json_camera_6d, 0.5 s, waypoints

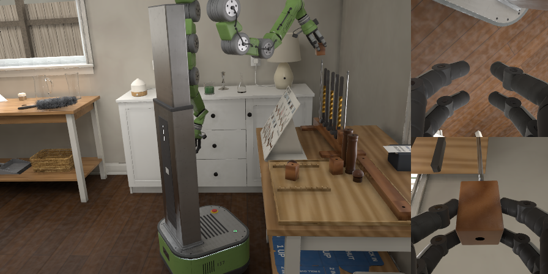R 601 -476 1923, 59 77 26, 4 -34 94, 35, tips 18 -25 146, 18 26 146, -18 26 146, -18 -25 146. L -94 93 2269, -26 95 14, -67 -8 -74, 20, tips 18 18 146, 18 -18 146, -18 -18 146, -18 18 146. Base. Camera 1402, -5 -95 -31
{"right": {"position": [0.601, -0.476, 1.923], "rotation": [-0.807, 0.543, 0.234, 0.041, -0.344, 0.938], "gripper": 0.035, "thumb": [0.018, -0.025, 0.146], "index": [0.018, 0.026, 0.146], "middle": [-0.018, 0.026, 0.146], "ring": [-0.018, -0.025, 0.146]}, "left": {"position": [-0.094, 0.093, 2.269], "rotation": [0.694, 0.287, -0.661, -0.670, -0.080, -0.738], "gripper": 0.020, "thumb": [0.018, 0.018, 0.146], "index": [0.018, -0.018, 0.146], "middle": [-0.018, -0.018, 0.146], "ring": [-0.018, 0.018, 0.146]}, "base": [0.000, 0.000, 0.000]}

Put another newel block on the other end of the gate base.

{"right": {"position": [0.624, -0.292, 1.988], "rotation": [-0.815, 0.544, 0.201, 0.024, -0.314, 0.949], "gripper": 0.021, "thumb": [0.018, 0.005, 0.132], "index": [0.018, -0.016, 0.125], "middle": [-0.018, -0.016, 0.125], "ring": [-0.018, 0.016, 0.125]}, "left": {"position": [-0.094, 0.093, 2.269], "rotation": [0.694, 0.287, -0.660, -0.670, -0.079, -0.738], "gripper": 0.020, "thumb": [0.018, 0.018, 0.146], "index": [0.018, -0.018, 0.146], "middle": [-0.018, -0.019, 0.147], "ring": [-0.018, 0.019, 0.147]}, "base": [0.000, 0.000, 0.000]}
